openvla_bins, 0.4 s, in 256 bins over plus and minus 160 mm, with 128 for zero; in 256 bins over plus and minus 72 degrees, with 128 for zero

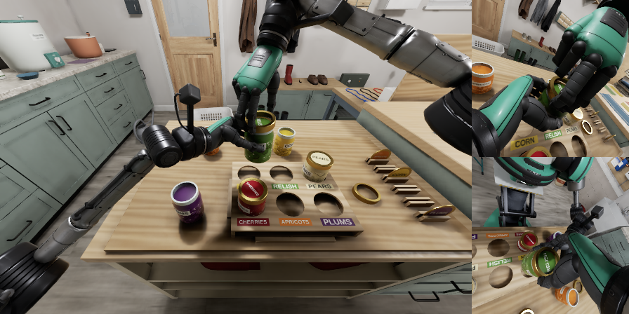R 55 -89 364, 9 68 72, -66 59 -47, 66, tips 16 5 125, 24 86 126, 6 86 125, -10 42 56, -22 42 51. L 54 -47 399, 93 27 25, 1 67 -74, 65, tips 15 -7 125, 21 -88 125, 4 -88 126, -13 -85 121, -27 -84 109. Base. Head 0 30. Camera 434, 0 -75 -67

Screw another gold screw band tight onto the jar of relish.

127 132 130 125 131 136 136 128 128 128 128 128 128 128 128 128 128 128 128 128 128 128 128 128 128 128 128 128 134 128 128 128 128 128 128 128 128 128 128 128 128 128 128 128 128 128 128 128 128
